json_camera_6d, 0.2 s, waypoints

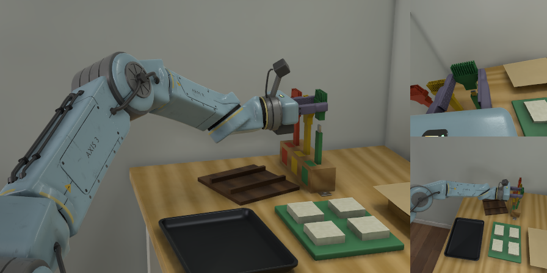R 223 -58 1325, 97 -12 20, 23 30 -93, 42. Camera 528, -1 -95 -31
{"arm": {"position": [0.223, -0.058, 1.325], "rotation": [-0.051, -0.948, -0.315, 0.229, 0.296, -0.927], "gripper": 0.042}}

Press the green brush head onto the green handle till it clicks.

{"arm": {"position": [0.224, -0.056, 1.326], "rotation": [-0.061, -0.949, -0.310, 0.223, 0.290, -0.931], "gripper": 0.032}}
